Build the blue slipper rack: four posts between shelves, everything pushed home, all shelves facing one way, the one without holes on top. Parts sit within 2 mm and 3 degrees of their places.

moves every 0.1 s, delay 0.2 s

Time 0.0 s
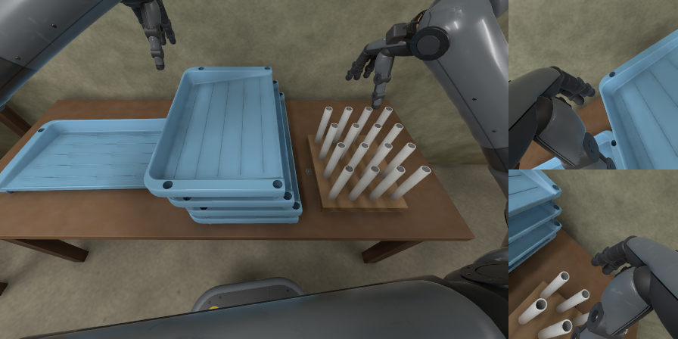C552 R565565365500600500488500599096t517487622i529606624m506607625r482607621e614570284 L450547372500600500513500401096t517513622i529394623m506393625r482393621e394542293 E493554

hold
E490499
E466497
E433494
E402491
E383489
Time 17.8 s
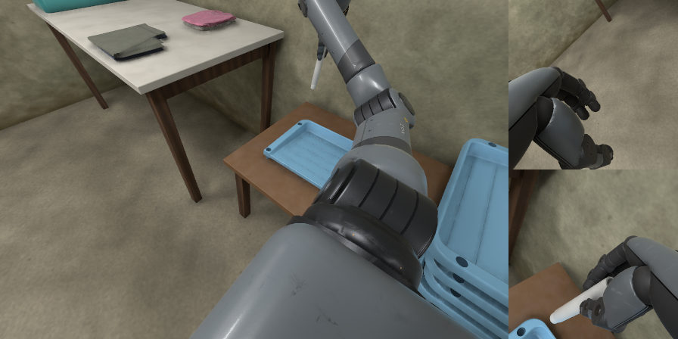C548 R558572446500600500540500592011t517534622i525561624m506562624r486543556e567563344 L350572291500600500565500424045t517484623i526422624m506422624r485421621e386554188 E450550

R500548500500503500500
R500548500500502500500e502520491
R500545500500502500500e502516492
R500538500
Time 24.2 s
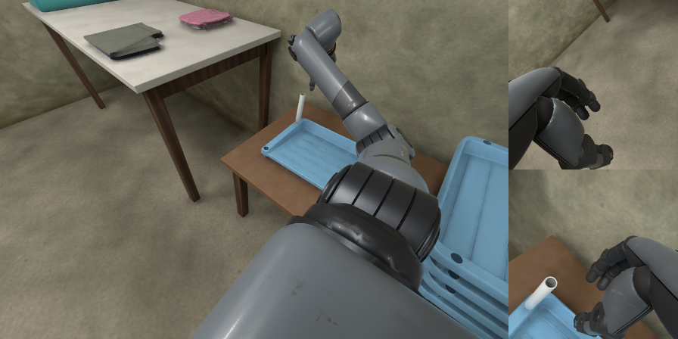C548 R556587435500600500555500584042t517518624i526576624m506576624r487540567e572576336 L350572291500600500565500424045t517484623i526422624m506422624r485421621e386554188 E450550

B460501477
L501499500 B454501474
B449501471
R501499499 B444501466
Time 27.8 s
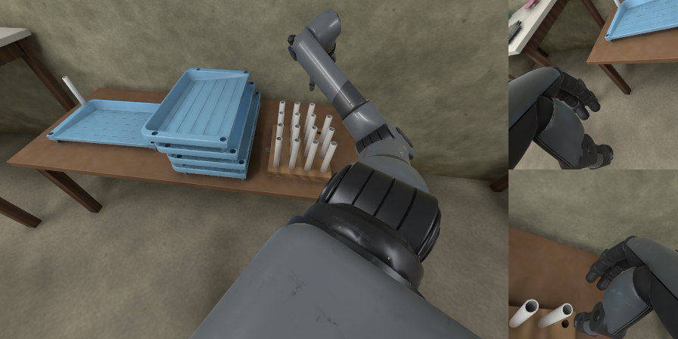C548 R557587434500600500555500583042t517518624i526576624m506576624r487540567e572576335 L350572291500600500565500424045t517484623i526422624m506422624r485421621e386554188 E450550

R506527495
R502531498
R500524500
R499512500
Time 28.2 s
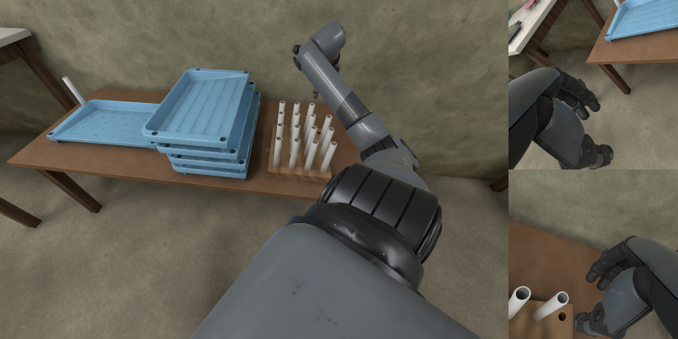C548 R560596432500600500556500583042t517518624i526576624m506576624r487540567e574581331 L350572291500600500565500424045t517484623i526422624m506422624r485421621e386554188 E450550

R500503500
hold
hold
R497507506
R495515512
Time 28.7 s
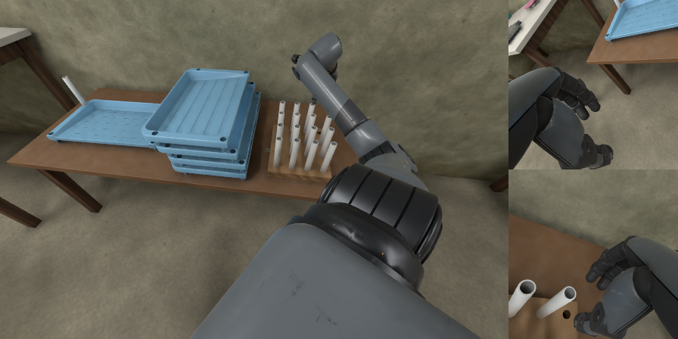C548 R560599432500600500556500583042t517518624i526576624m506576624r487540567e574583330 L350572291500600500565500424045t517484623i526422624m506422624r485421621e386554189 E450550

R495521512
R496524508
R498526503e499505497
R500526501t500503500i500498500m500497500
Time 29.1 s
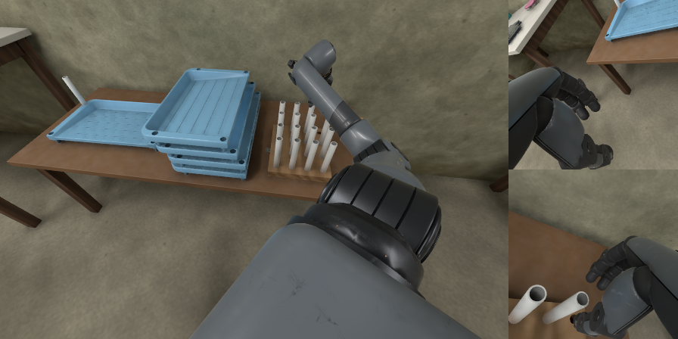C548 R558608436501600500556500583042t517518624i526576624m506576624r487540567e571584332 L350572291500600500565500424045t517484623i526422624m506422624r485421621e386554188 E450550

R500525500t500509500i499492500m500492500
R500522499t500513500i499489500m500488500
R500513499t500512500i499488500m500488500
Rt500506498i500497499m500497499
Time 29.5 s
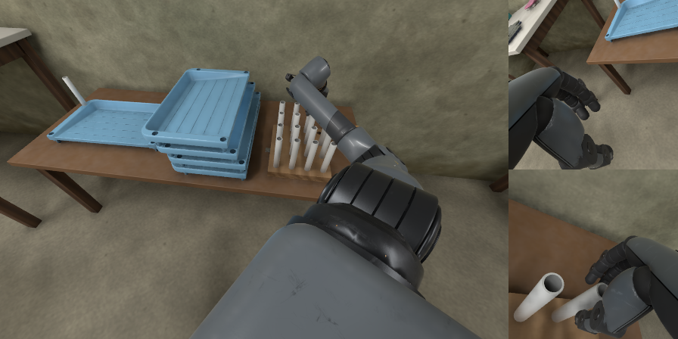C548 R558618436501600500556500583027t517525624i525569625m506569625r487540567e570587330 L350572291500600500565500424045t517484623i526422624m506422624r485421621e386554188 E450550

Rt502522492i499489497m500490496r500500498
Rt505536483i499482493m500483492r500500497
Rt507544475i498475490m500477488
Rt507544473i498475489m500476487r500500497
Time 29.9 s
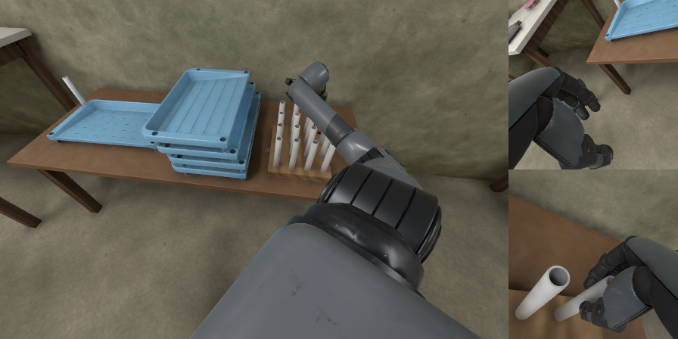C548 R558619436500600500556500583013t517534622i525563624m506563624r487540565e570587330 L350572291500600500565500424045t517484623i526422624m506422624r485421621e386554188 E450550

Rt507543474r500500497
Rt506540478i498477491m500478489r500500497
Rt506535482i498479492m500480490r500500497
R500498500t505531485i499482493m500483492r500500497
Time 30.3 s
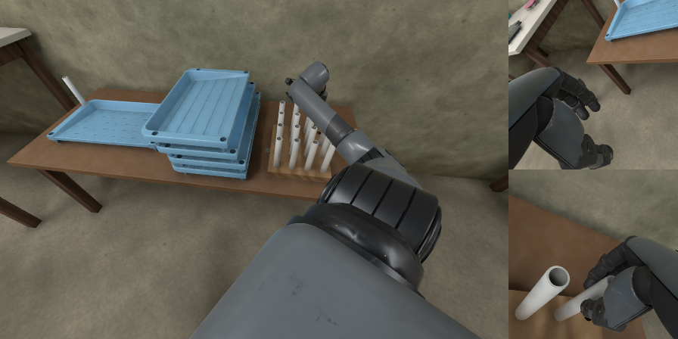C548 R558619436501600500556500583012t516535622i525563624m506563624r487540561e570587330 L350572291500600500565500424045t517484623i526422624m506422624r485421621e386554188 E450550

R500489500t504527489i499485495m500485494
R500478500t505530486i499483493m500483492r500501498
R500466500t508543474i498475489m500476487
R500458500t508545472i498474488m500475486r500501499
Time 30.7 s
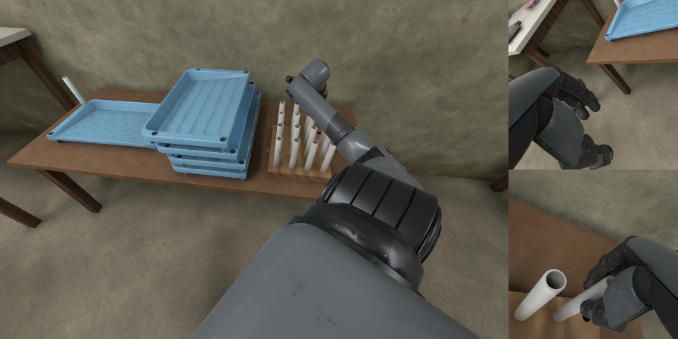C548 R558615436500600500556500583012t517534623i525563624m506563624r487541558e570586330 L350572291500600500565500424045t517484623i526422624m506422624r485421621e386554188 E450550

R500451500t508546471i498472487m500473485r500501499e503482510
R500448500r500501499e502478512
R500446500
R500445500
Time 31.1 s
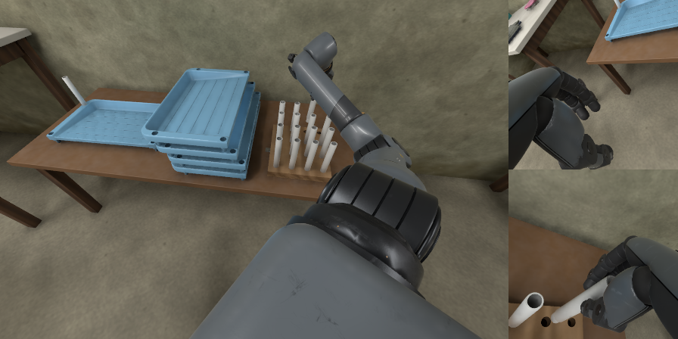C548 R558595436500600500556500583012t516534622i525562624m506563624r487542557e571579335 L350571291500600500565500424045t517484623i526422624m506422624r485421621e386554189 E450550

R501446500
R501447500
R498455499500499500500
R496465499e499478507
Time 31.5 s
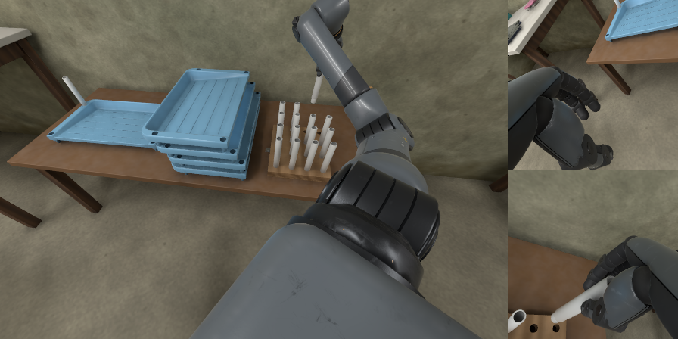C548 R558571436500600500556500583012t515534622i525562624m506563624r486542557e569568341 L350572291500600500565500424045t517484623i526422624m506422624r485421621e386554188 E450550

R497482499e500487504
R499494500
hold
hold
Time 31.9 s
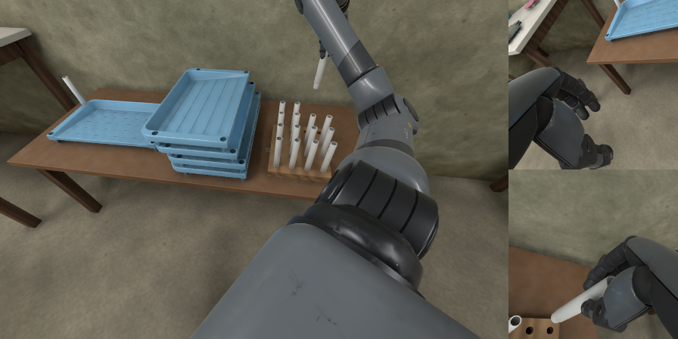C548 R557562436500600500556500583012t515534622i525562624m506563624r486542557e569562343 L350571291500600500565500424045t517484623i526422624m506422624r485421621e386554189 E450550

Rt510546471
B504500504
B512500512
B522500522
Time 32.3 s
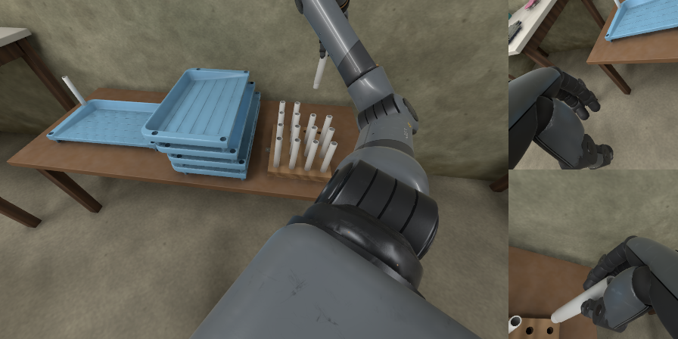C548 R557562436500600500556500583012t516534622i525562624m506563624r486542557e568562343 L350571291500600500565500424045t517484623i526422624m506422624r485421621e385554189 E450550

R496500501 B530501531
L498502500 B538501538
R498500500 L499501499 B545502545
L499501499 B552502550
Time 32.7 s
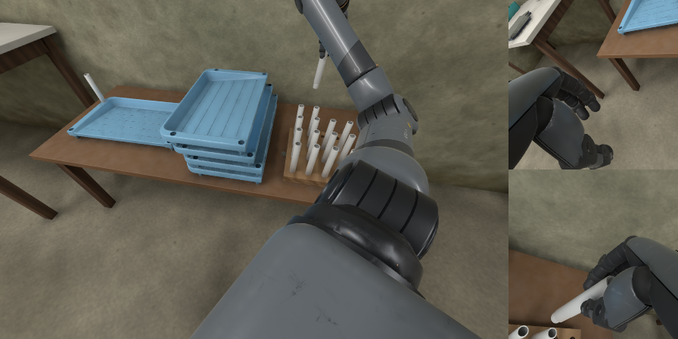C548 R557562436500600500555500583012t516534622i525562624m506563624r486542557e568562343 L350571291500600500565500424045t517484623i526422624m506422624r485421621e385554189 E450550

R498501501 B557503556
R498499500500499500500 B562503560
L499500499 B566504564
R499499500 B568504567
